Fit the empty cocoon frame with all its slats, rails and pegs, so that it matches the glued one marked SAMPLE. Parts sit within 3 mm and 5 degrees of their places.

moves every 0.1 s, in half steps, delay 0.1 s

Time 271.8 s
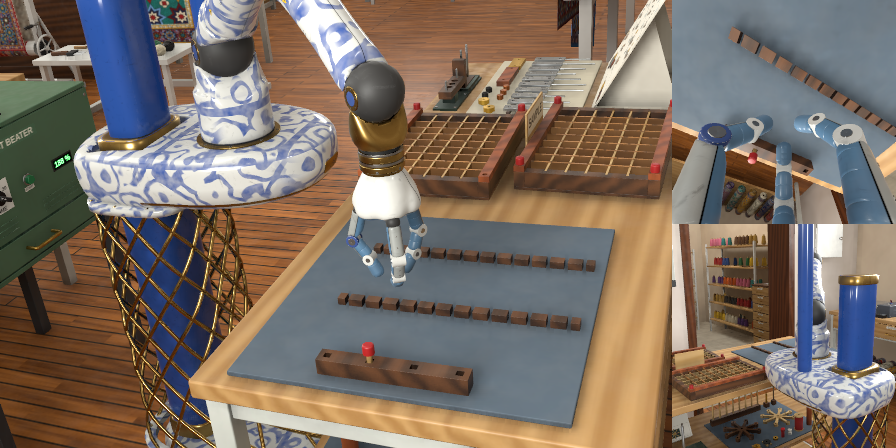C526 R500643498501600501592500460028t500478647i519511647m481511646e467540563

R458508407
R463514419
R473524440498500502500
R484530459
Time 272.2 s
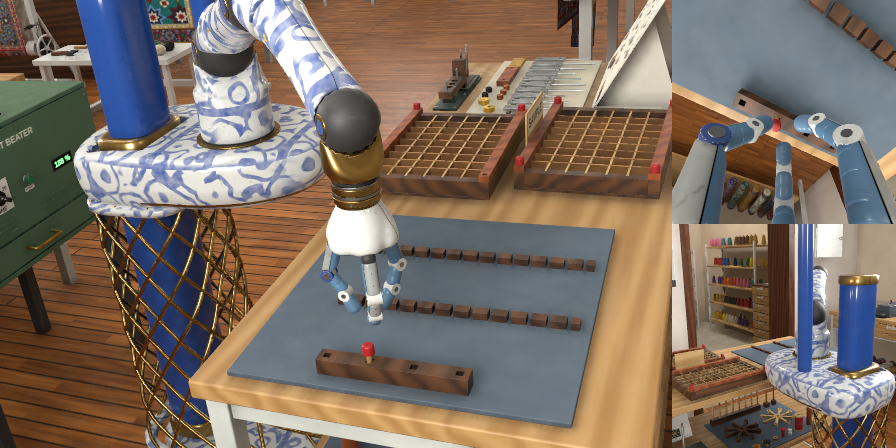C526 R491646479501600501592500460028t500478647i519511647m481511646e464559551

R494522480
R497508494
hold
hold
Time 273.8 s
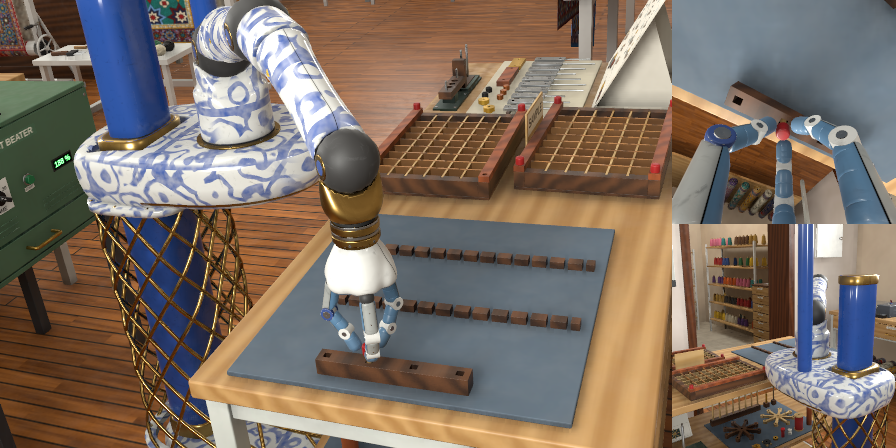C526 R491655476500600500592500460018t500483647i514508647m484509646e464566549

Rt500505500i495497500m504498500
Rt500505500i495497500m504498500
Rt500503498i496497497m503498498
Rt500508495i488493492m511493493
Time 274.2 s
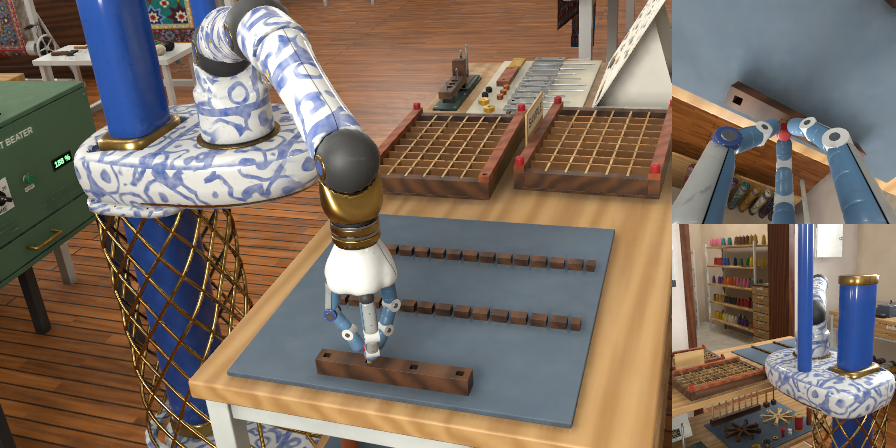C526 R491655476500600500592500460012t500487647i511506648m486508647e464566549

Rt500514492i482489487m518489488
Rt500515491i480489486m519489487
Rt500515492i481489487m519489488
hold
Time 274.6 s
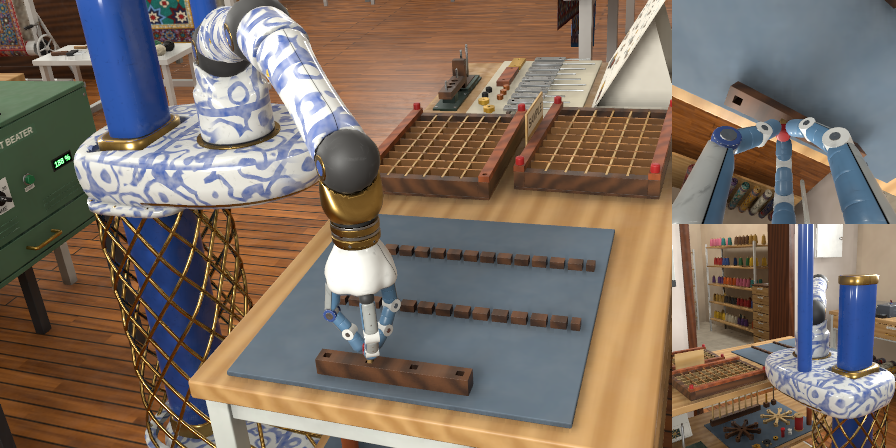C526 R491655476500600500592500460009t500488646i510506646m488507645e464566549

hold
R500478500
R500454502
R505434510
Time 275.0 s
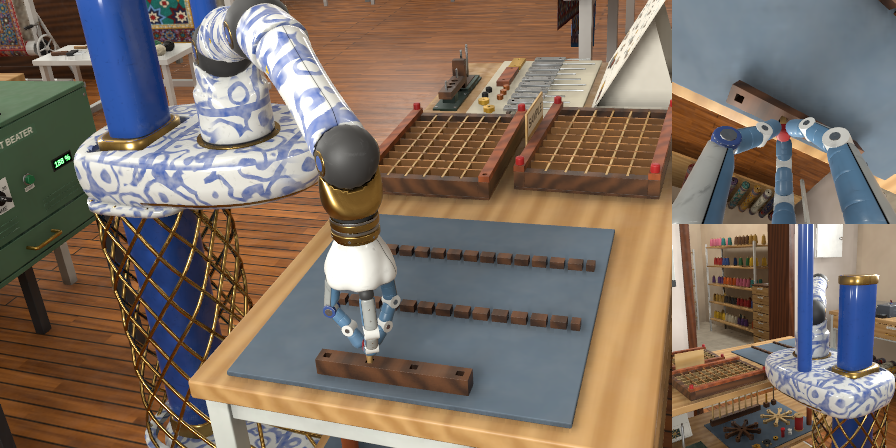C526 R491652476500600500592500460009t500488646i510505646m488507646e464565550

R510426523
R520436548
R532452571e500416544
R542472591
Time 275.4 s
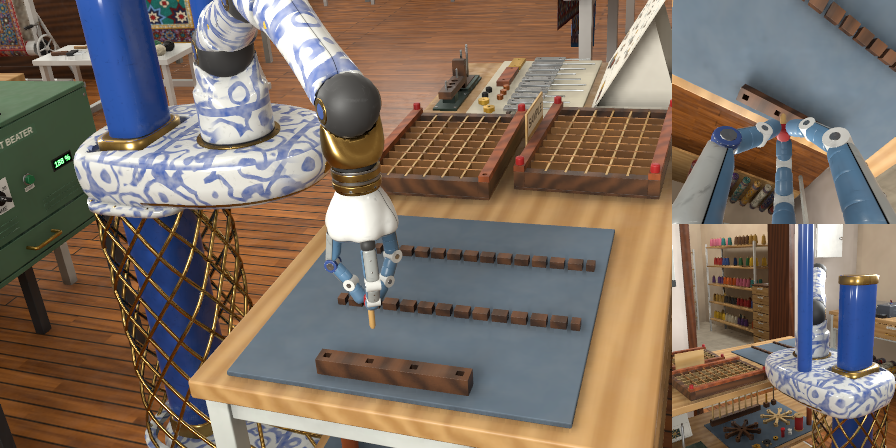C526 R495638485500600499592499461009t500488646i510505646m488507646e464548557

R543486599502500500500
R545494602
R545498600
R547500602
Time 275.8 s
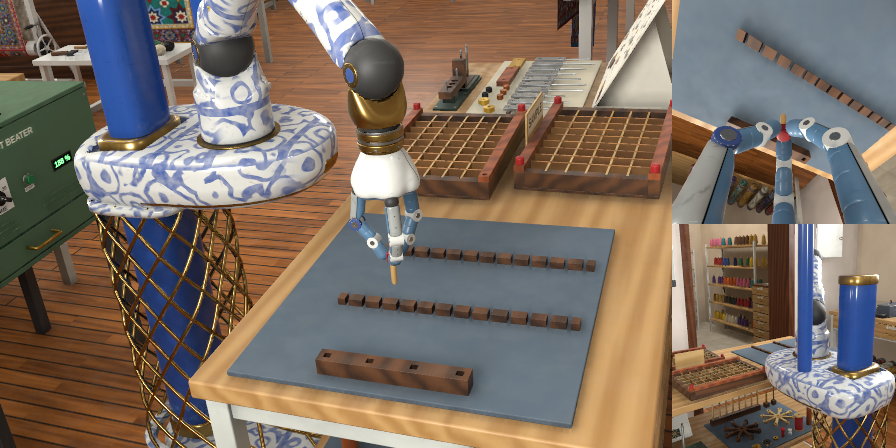C526 R503636504500600499592499460009t500488646i510505646m488507645e466536566

R547500602
R547500602
R547500600
R547500600
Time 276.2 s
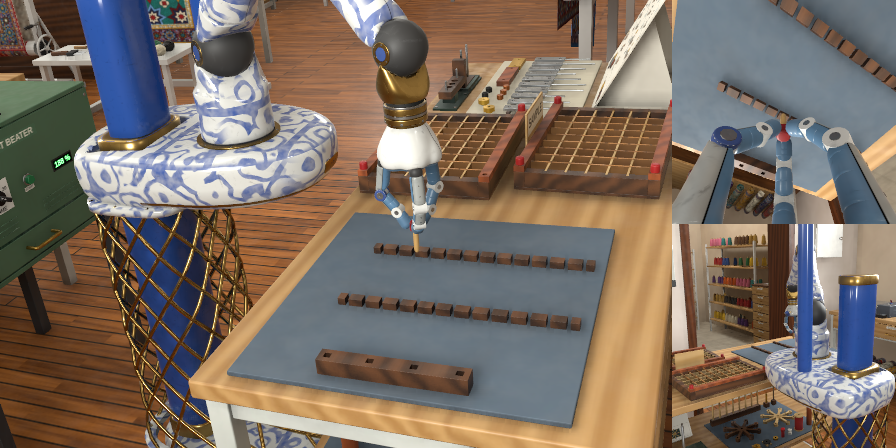C526 R513636525500600499592500460009t500488646i510505646m488507645e469527577

R545500600
R547500602
R547500602502500498500i481490487
R547500602
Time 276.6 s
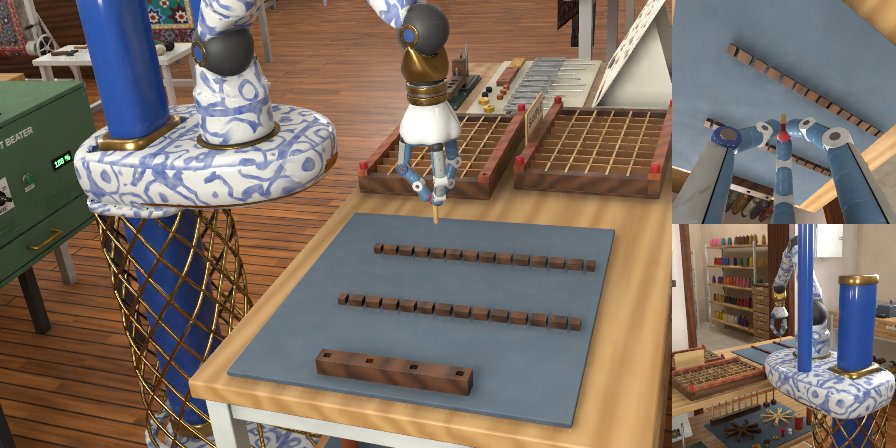C526 R523636546500600499592500460009t500488646i510505646m488507645e473522587

R545500600
R547500600
R547500600
R547500600
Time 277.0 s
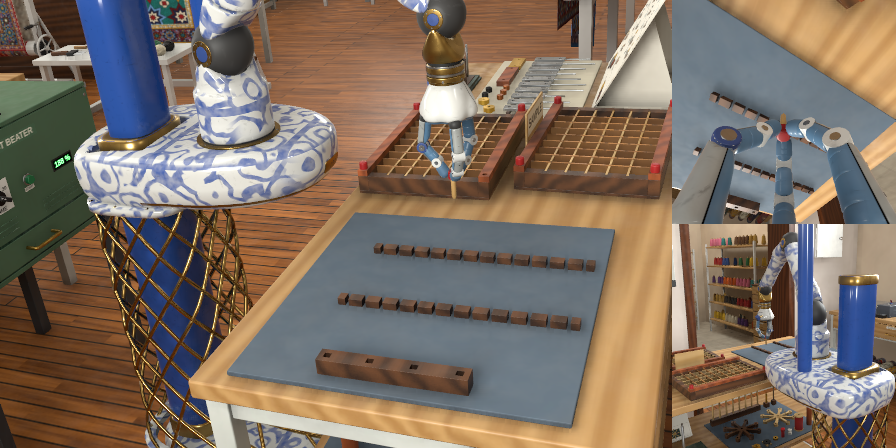C526 R534636570500600499592500460009t500488646i510506646m488507646e478519599

R545500600
R547500602
R545502600
R542508591
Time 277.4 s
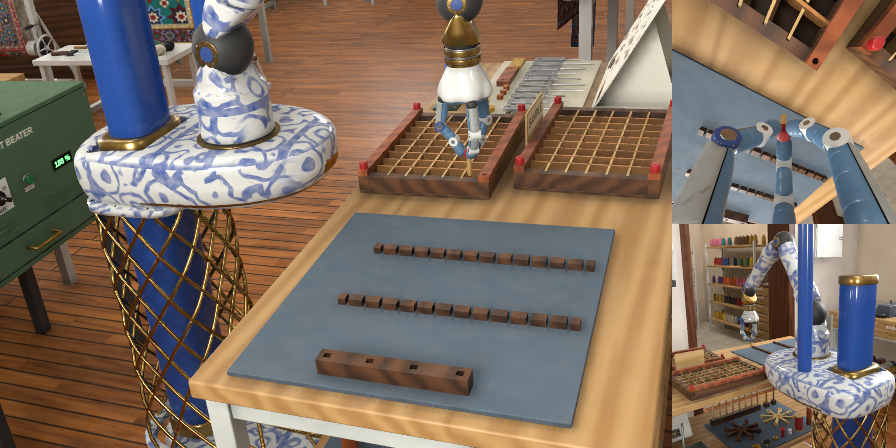C526 R543636592500600499592500460009t500488646i510506646m488507646e483519607

R535516577
R525528554
R517534535
R508524517
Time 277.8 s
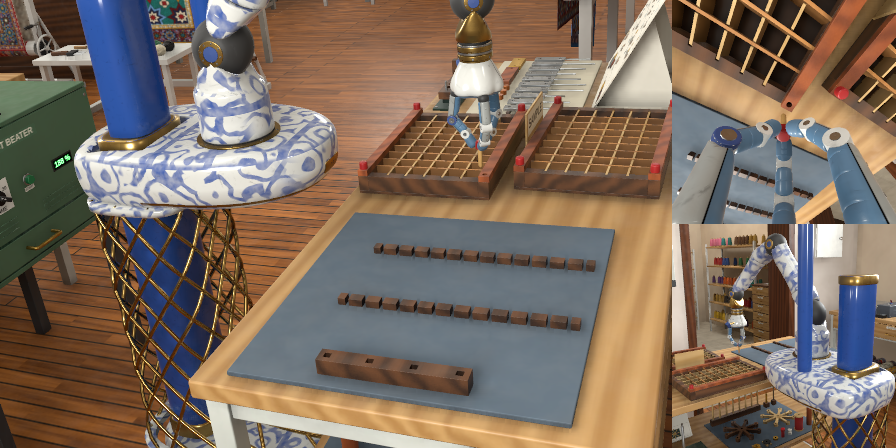C526 R549642604500600499592500460009t500488646i510506646m488507646e490522612

hold
hold
hold
R506508495502500500500
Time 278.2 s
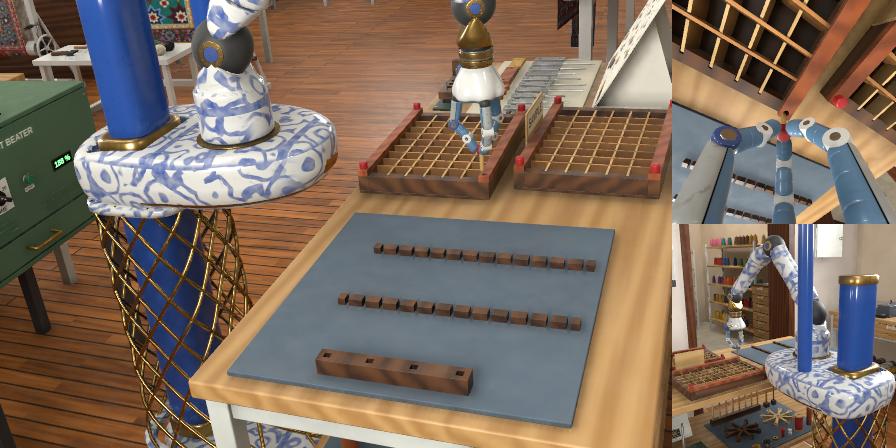C526 R549643605500600500592500460009t500488646i510506646m488507646e490523612

R507514493504500500500
R506516495504500500500
R502514500
R498514502
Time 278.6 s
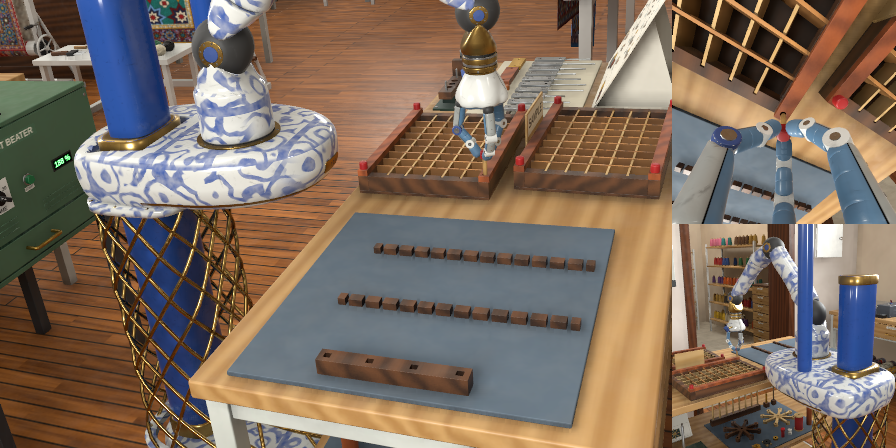C526 R550645604500600502592501460009t500488646i510506646m488507646e492524610

R498514502
R498514502
R498512502
R500508500i481491487
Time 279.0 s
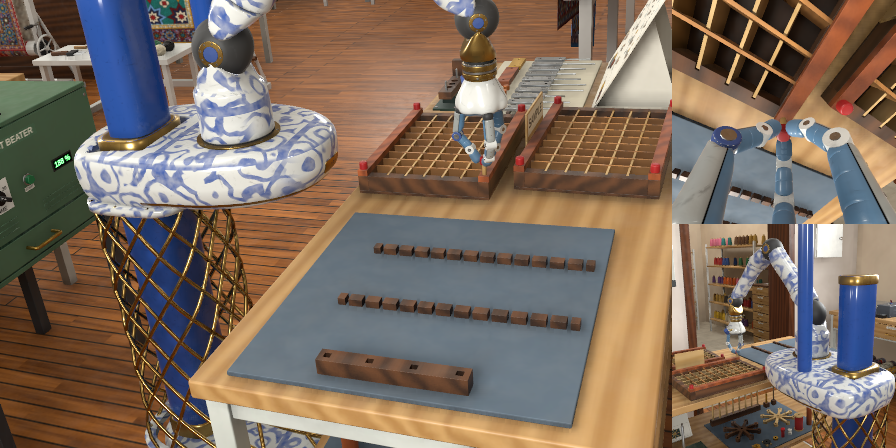C526 R550648605500600502592501460009t500488646i510506646m488507646e493526610

hold
hold
hold
R500510500
R500518500
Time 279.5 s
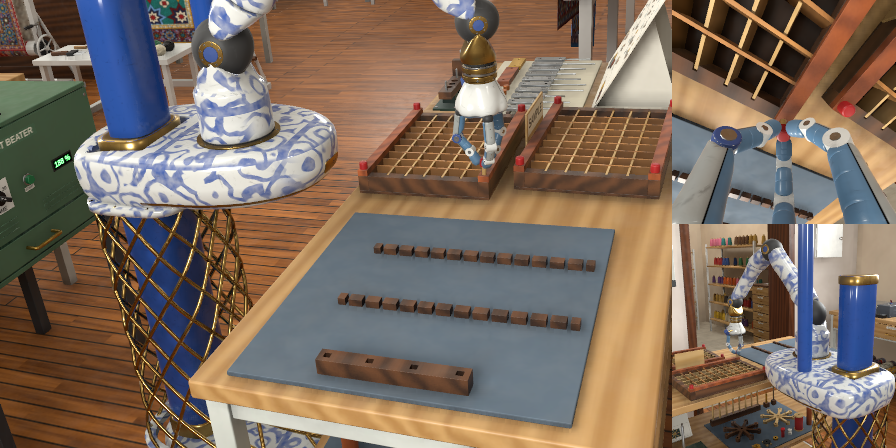C526 R550649605500600502592501460009t500488646i509506646m488507646e494527610

R500522500
R500520500
R500514500
hold
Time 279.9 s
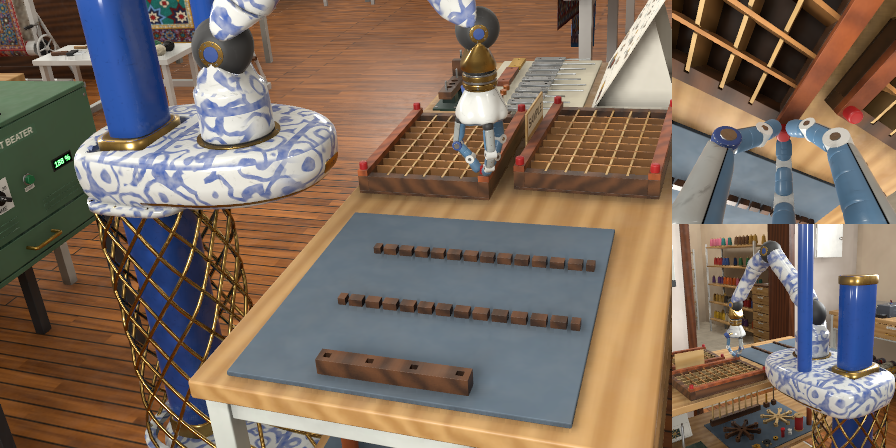C526 R550654605500600502592501460009t500488646i509506646m487507645e496529609

hold
Rt500507496i490495495m510494495
Rt500500501i499500500m501500500
Rt500499500i501500500m499500500
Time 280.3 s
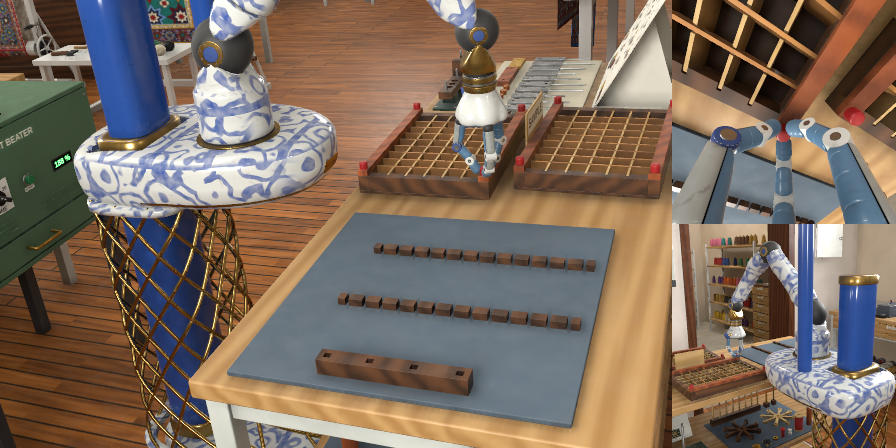C526 R550653605500600502592500460010t500487646i510506646m487507646e496529609

Rt500499500i501501500m499501500
Rt500499499i502502500m498501500
Rt500498499i503502500m497502500
Rt500494500i508506501m493505501
Rt500493500i510507501m492506501
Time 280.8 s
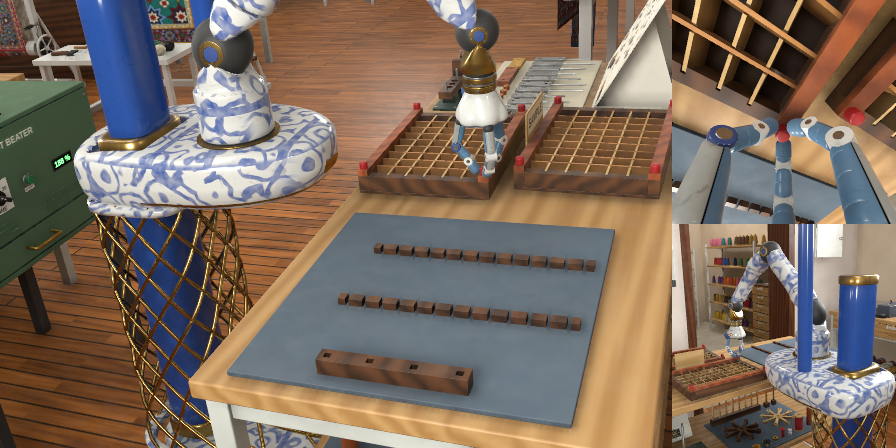C526 R550654605500600502592500460016t500483646i512507645m485508645e496529609

Rt500495501i511507502m491506502
Ri510506502m498501501
Ri508505503m502499501
Ri507504503m503498500
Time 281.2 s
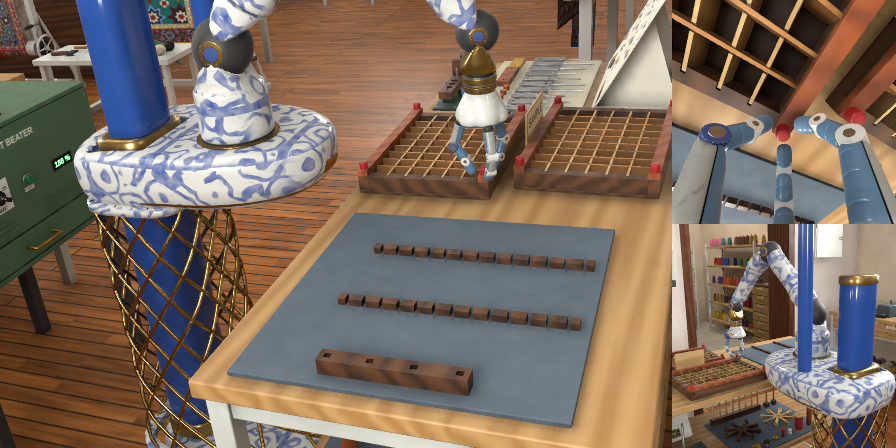C526 R550654605500600502592500460030t500478647i519511645m478513647e496529609

hold
R500502500
Ri506503503
R500490500
R500468500i505503503
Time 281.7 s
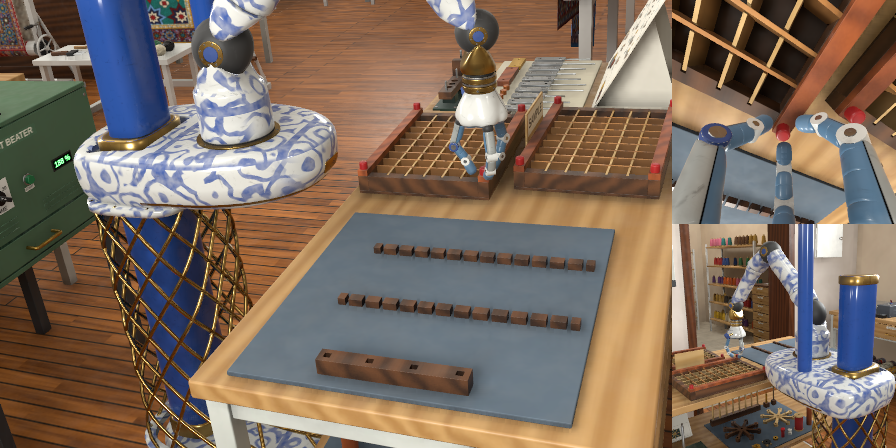C526 R550653604500600502592500460030t500478647i521512646m481511647e496529609

R496444502i499500501
R490430503i496498499
R478426504t500494500i500500498m495503500
R464426507t500488500i507504499m490506500
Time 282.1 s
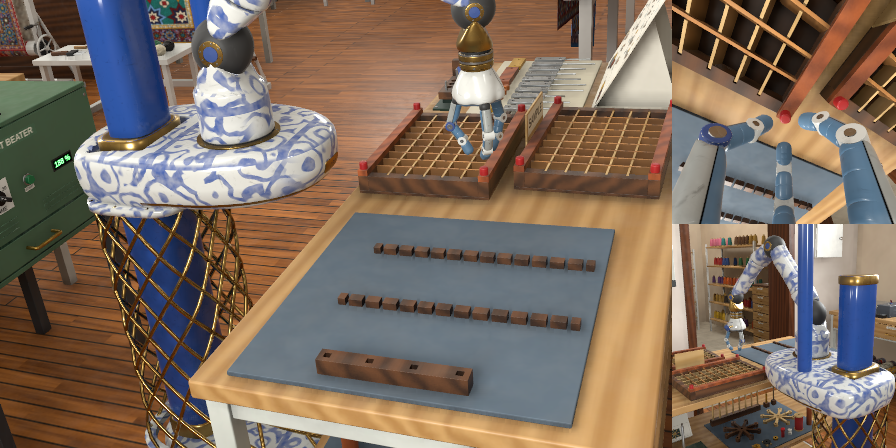C526 R548642605501600502592500460031t500478647i522513648m481511646e490523611

R451430510t500485500i511506499m487507500
R441434511i509505500
R439444511
R449456510
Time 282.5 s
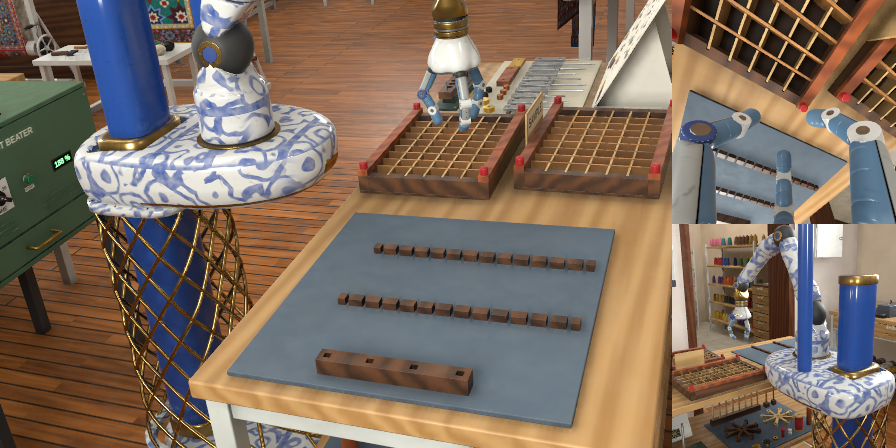C526 R536626607501600502592500460058t500462647i532518647m468518647e472511616

R466472507
hold
R496498500
hold
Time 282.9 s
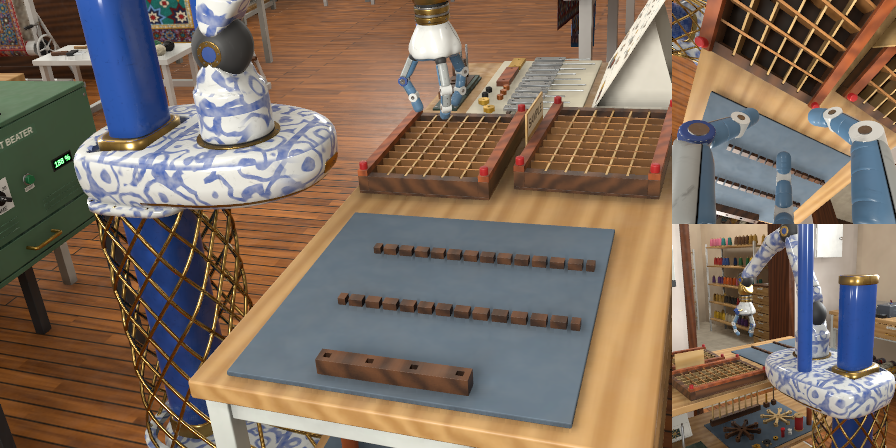C526 R532622608501600502592500460060t500462647i532519647m467519647e467509617

hold
hold
hold
hold
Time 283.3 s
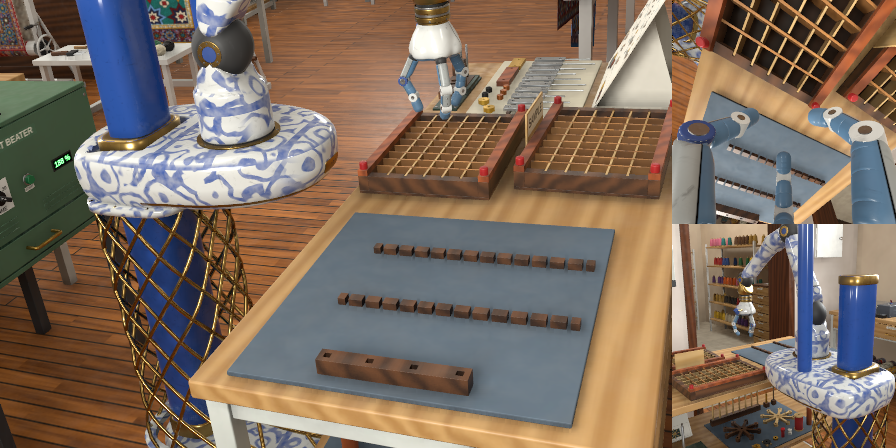C526 R532622608500600502592500460060t500462647i532519647m467519647e468509617

hold
hold
hold
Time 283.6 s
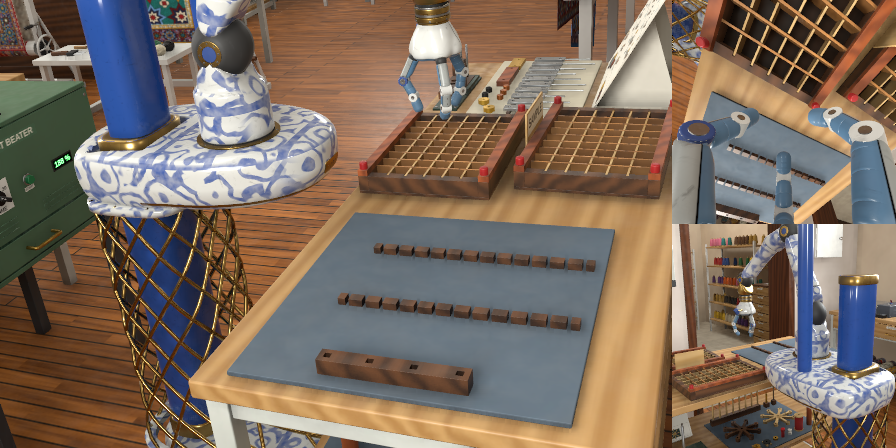C526 R532622608500600502592500460060t500462647i532519647m467519647e468509617

hold
hold
hold
R500500500
done
